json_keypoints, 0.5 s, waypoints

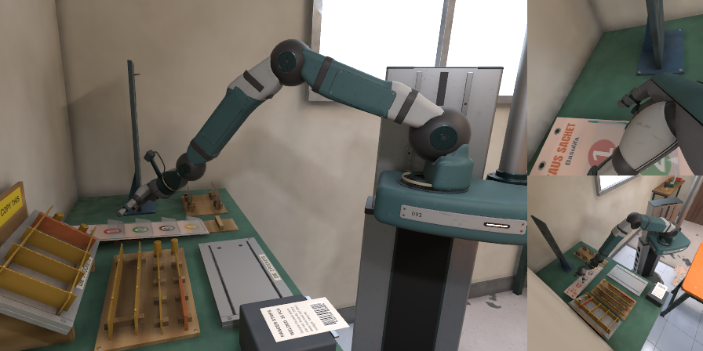R 151 -750 76, 64 -53 -56, -75 -60 -28, 72, tips 15 -12 123, 16 105 124, 6 44 74. Base. Camera 847 -87 412, -91 -34 -25, -35 94 2
{"arm": {"points": [74.6, -685.6, 142.5, 185.4, -722.1, 88.6, 116.8, -777.4, 63.2], "thumb": [15.4, -12.3, 122.9], "index": [15.7, 105.2, 123.9], "middle": [6.3, 43.6, 74.3]}, "base": [0.0, 0.0, 0.000]}

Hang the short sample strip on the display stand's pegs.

{"arm": {"points": [52.6, -632.6, 140.0, 153.1, -668.2, 68.4, 88.6, -733.1, 68.6], "thumb": [15.4, -12.5, 123.4], "index": [15.7, 105.1, 124.1], "middle": [6.3, 43.6, 74.7]}}
